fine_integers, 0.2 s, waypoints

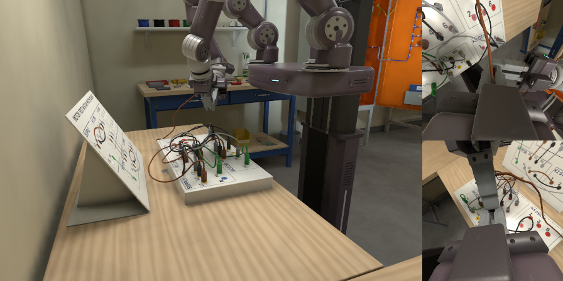R 330 -64 1019, 40 71 -58, 87 -50 0, 12. L 342 -46 1036, -30 -52 -80, -39 -70 60, 12. Base. Camera 635 876 1210, -29 -90 -31, -95 32 -3
33042,-6388,101868,-21126,-12200,-10918,1172,34214,-4614,103635,24280,-6430,-2263,1175,0,0,0

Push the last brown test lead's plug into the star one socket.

32993,-6405,101884,-21146,-12254,-10928,2972,34241,-4566,103639,24335,-6420,-2273,0,5,-8,-2
